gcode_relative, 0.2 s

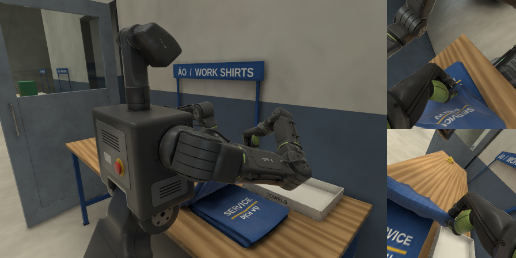R 544 26 242, 0 19 -98, 0 98 19, 3, tips 15 29 124, 21 48 125, 4 47 125, -12 47 122, -28 49 109. L 313 4 238, 0 19 -98, -5 98 19, 3, tips 14 -33 125, 22 -50 126, 2 -50 125, -13 -48 122, -27 -49 109. Base. Camera -263 -583 619, 61 75 -26, 77 -64 -3

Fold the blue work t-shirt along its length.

T1 G91 G1 X0.2 Y-13.8 Z-15.8 A0.9 B0.0 C0.0 S0.0
T2 G91 G1 X0.0 Y-13.6 Z-15.5 A1.0 B0.2 C0.0 S0.0
